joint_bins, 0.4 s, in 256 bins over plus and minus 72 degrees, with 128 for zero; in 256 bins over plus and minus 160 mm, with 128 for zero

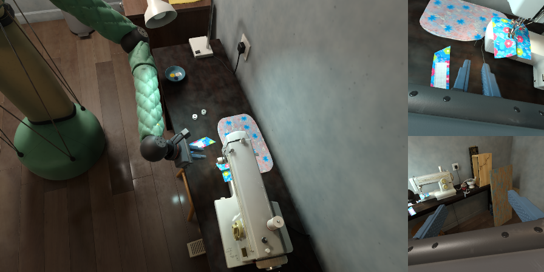R joints 23 4 -7 106 66 -60 131, 844 -31 368, 54 84 -7, 84 -53 13, 110. L joints 5 44 -5 92 -9 -95 -90, 655 764 82, 2 79 -61, 100 -2 1, 21. Torso joints 805. Camera 1024 605 965, -44 19 -88, 28 96 7

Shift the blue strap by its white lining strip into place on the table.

128 128 128 128 128 128 128 255 120 125 135 126 129 123 139 34 128
